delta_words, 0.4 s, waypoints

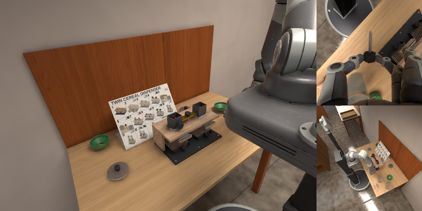R 423 520 739, -28 95 -16, -93 -23 27, 29, tips 0 -27 175, 30 99 175, 0 25 177, -30 95 176. Base. Camera 678, -4 48 88, 100 8 0

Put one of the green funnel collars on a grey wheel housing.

R left 34 up 36 away 16 tipnear 7 cw 26 tipright 12 close 15t500517494i500500500m500473490r500500500 B500500500
